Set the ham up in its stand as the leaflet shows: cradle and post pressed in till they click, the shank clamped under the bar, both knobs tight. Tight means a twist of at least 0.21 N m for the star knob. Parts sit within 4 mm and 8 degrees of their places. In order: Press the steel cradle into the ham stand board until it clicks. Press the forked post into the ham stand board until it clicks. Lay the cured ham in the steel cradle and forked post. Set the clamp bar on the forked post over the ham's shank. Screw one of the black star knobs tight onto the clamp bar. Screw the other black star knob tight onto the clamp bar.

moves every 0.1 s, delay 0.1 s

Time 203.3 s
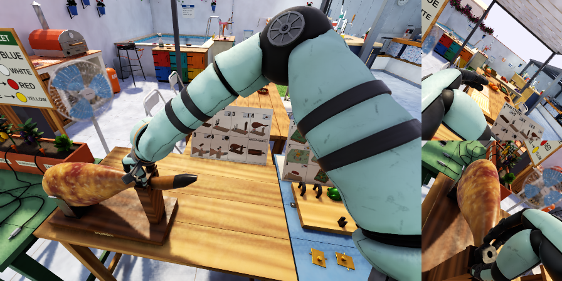C537 R447601335500600500419500559032t512515605i518560606m503560605e524512312 L376557329596506529528506404081t512518599i518403600m504402601e365549225 E479534

hold
R502498499500497500500
R501498498500491500500
R501499498500486501500
R502499499500485501500
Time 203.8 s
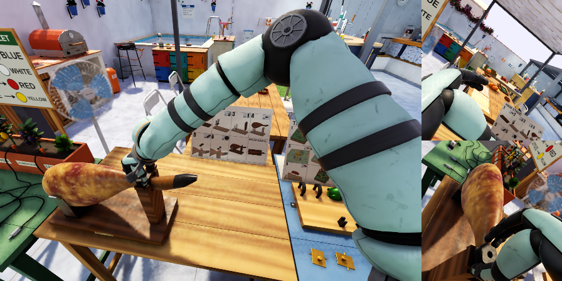C537 R447601334500600500414500551033t512516605i518562606m504563605e526512313 L376557329596506529528506404081t512518599i518403600m504402601e365549225 E479534

R502499499500485500500
R501499499500485500500
R502499499500485500500
R502498499500485500500
R502499499500488501500t500501500
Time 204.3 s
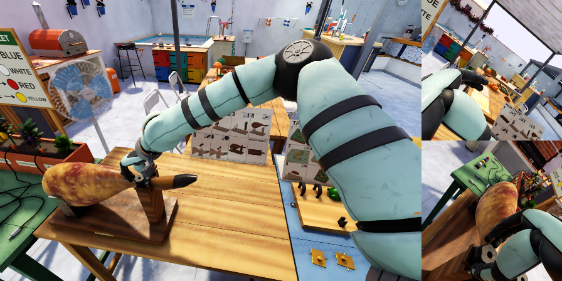C537 R447601334500600500403500524034t512516605i518562606m504563605e533521319 L376557329596506529528506404081t512518599i518403600m504402601e365549225 E479534

R502499499500494501500
hold
hold
Rt501501500
hold
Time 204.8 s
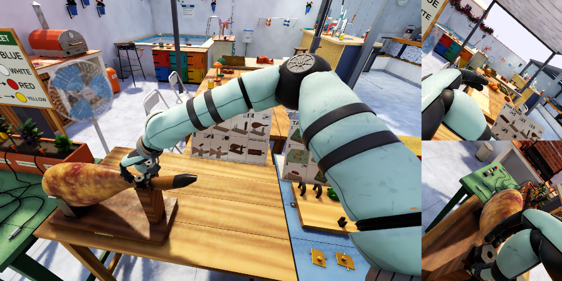C537 R447601334500600500401500516033t512516605i518562606m504563605e536526322 L376557329596506529528506404081t512518599i518403600m504402601e365549225 E479534

R502499500
R503498500
hold
hold
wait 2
R501499505t499502500i500498500m500498501
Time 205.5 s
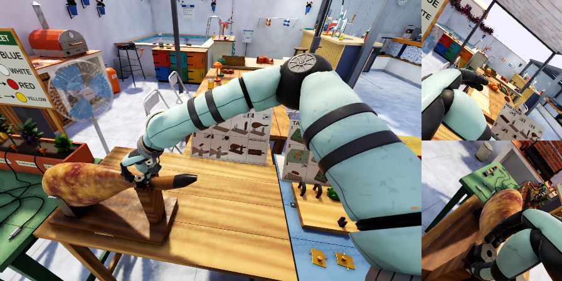C537 R447601334500600500401500516033t513517605i518562606m504563605e537526322 L376557329596506529528506404081t512518599i518403600m504402601e365549225 E479534

R500499511t500505499i500497499m500499500
R498499514t501514497i500491498m500497499
R496499510t501524493i500486496m500494498
R493499485t502524492i500487496m500494498
R493498461t500495501i500507502m500500501e484474487
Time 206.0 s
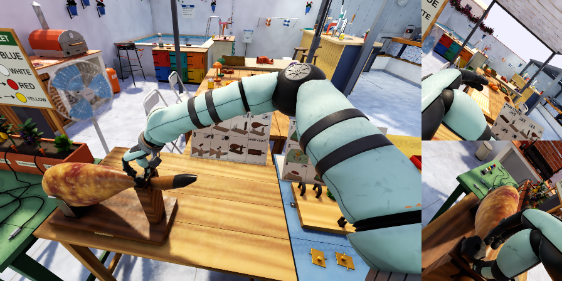C537 R446601339500600500401500516020t512523604i518553604m504559604e536530324 L376557329596506529528506404081t512518599i518403600m504402601e364549225 E479534

R503497462t509489503
R515496478t513488504i500512503
R516497511t513492502i500504500
R511499537t506498501m500501500
R500501534t500502500i500497500
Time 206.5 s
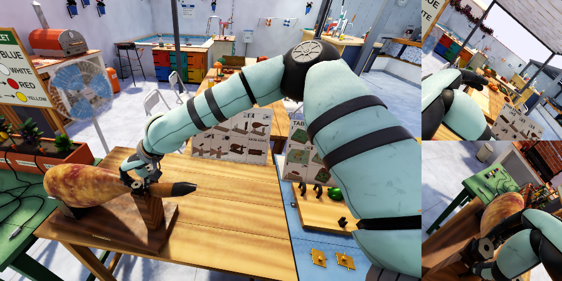C537 R449600332500600501401500516032t513516605i518563606m504560605e538523322 L376556328596506529528506404081t512518599i518403600m504402601e365549225 E479534

R488501514
R484499481t497503499i500499500
R490497456e481472486
R505497463
R517497485
